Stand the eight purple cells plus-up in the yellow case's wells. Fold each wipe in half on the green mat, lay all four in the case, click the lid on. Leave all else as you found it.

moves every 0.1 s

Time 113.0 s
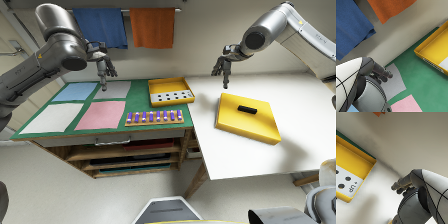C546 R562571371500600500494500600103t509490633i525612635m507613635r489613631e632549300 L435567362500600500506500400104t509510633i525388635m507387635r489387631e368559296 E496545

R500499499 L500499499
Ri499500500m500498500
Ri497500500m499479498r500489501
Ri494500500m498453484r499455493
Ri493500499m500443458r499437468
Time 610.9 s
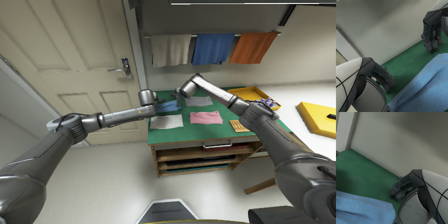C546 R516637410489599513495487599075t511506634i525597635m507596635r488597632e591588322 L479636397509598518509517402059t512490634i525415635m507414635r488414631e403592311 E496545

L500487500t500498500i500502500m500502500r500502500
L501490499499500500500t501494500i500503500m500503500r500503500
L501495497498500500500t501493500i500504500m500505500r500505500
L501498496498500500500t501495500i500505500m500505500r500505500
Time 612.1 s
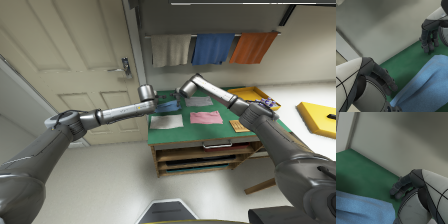C546 R516637410489599513495487599075t511505634i525597635m507596635r488597632e591588322 L480632394509599511508510401029t515473634i525427635m507428635r489427631e403589312 E496545

Lt501491498i500506499m500503499
Lt500499500i501500500m499500500
Li500498500m500499500
L501500498
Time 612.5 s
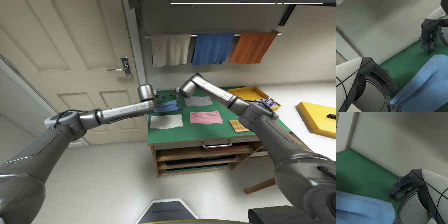C546 R516637410489599513495487599075t511505634i525597635m507596635r488597632e591588322 L480632394509599511508510401025t515470634i525429635m506428635r489427631e403589312 E496545

L505502497499500500500
L510504496e508500504
L508506497499500500500
L503507498
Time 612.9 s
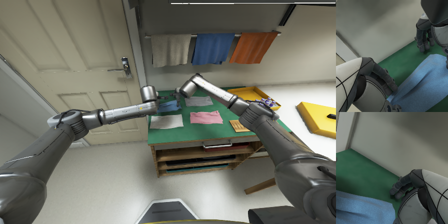C546 R516637410489599513495487599075t511505634i525597635m507596635r488597632e591587322 L482634393509599510508509401027t515471634i525428635m507428635r489427631e405589313 E496545

Rt500497500 L500507499499500499500
L500507499
L500506499
L500504499
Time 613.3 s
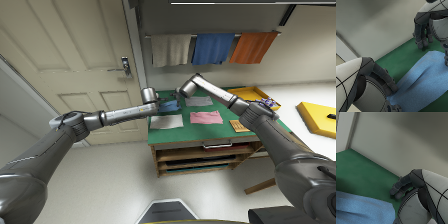C546 R516637410489599513495487599075t511505634i525597635m507596635r488597632e591587322 L483637393510599509509508401027t515471634i525428635m507428635r489427631e405591312 E496545

L500503499
L500503499
hold
hold
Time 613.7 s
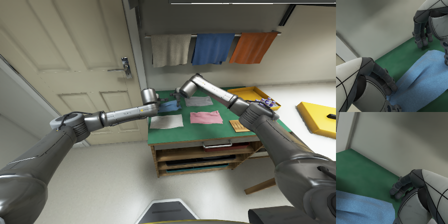C546 R516637410489599513495487599075t511505634i525597635m507596635r488597632e591588322 L483638393510599509508508401027t515471634i525428635m507428635r489427631e405591313 E496545

hold
Lt500502500i500498500m500497500r500498500
L499502500499500500500t499503500
Rt500498500 Lt499505501i500496500m500495501r500497500
L499501501t499505501i500498500
L499501501499499500500t499508500i500496500m500496500r500496500
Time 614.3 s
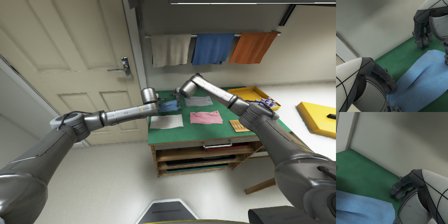C546 R516637410489599513495487599075t511505634i525597635m507596635r488597632e591588322 L483638394510599508508507401032t515473634i525424635m507423636r489424631e406591313 E496545

Lt499507500i500499500m500500499r500499500
L499502500t498510500i500496500m500497499r500496500
Li500498500m500499500r500498500
L499501500499500500500t498511501i500495500m500496501r500495500
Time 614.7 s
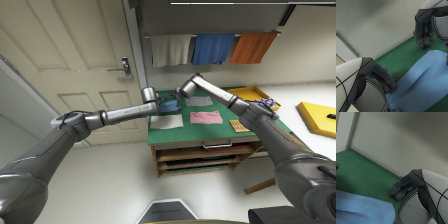C546 R516637410489599513495487599075t511505634i525597635m507596635r488597632e591588322 L482638394510599507509506401041t514478633i525421635m507420635r488420631e406591313 E496545

Li500498500m500498501r500498500
L499501500t498511500i500496500m500496500r500496500
Lt499508500i500498500m500498500r500498500
L499501500499500500500t498510500i500495500m500495500r500495500
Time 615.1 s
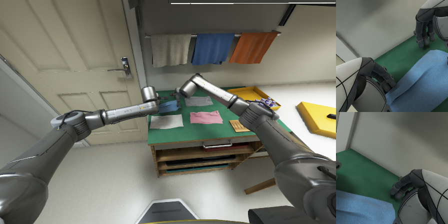C546 R516637410489599513495487599075t511505634i525597635m507596635r488597632e591588322 L482638395510599506509505401053t513486634i525417635m507417635r488416631e406590313 E496545

L499501501t499507500i500498500m500498500r500498500
L499501501t499508500i500495500m500495500r500495500
L499501500i500497500m500497500r500497500
L499501500t499507499i500495500m500495500r500495500
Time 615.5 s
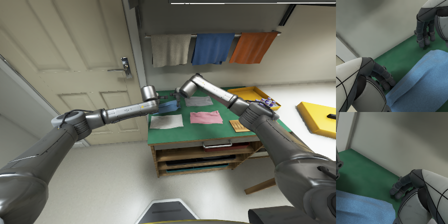C546 R516637410489599513495487599075t511505634i525597635m507596635r488597632e591588322 L482638395510599504509504400063t512491634i525412635m507412636r488411631e407590314 E496545

Rt500499500 L499501501i500497500
Lt499508499i500496500m500496500r500496500
L499500500i500497500m500497500r500497500
L499500501500501500500t499507500i500496500m500496500r500496500
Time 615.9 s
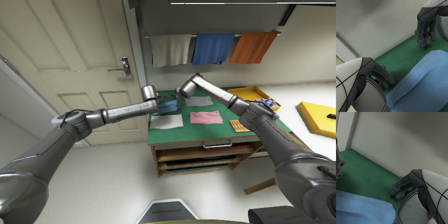C546 R516637410489599513495487599075t511505634i525597635m507596635r488597632e591588322 L482638396510599504509503400072t511496633i525407635m507407636r488407631e407590314 E496545

L499500501i500497500r500497500
L499500501t499505500i500496500m500496500r500496500
hold
Lt500502500
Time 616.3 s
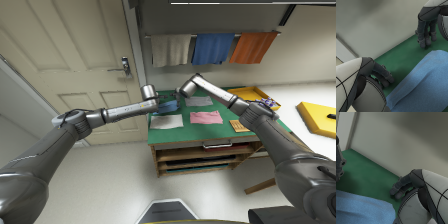C546 R516637410489599513495487599075t511505634i525597635m507596635r488597632e591587322 L482638397510599504509503400081t510500633i525403635m507403636r488402631e407589314 E496545

Lt500501500
L500500499500500500500t500500501
Lt500499500
Lt500499500
R500499499 L499499499t500498500
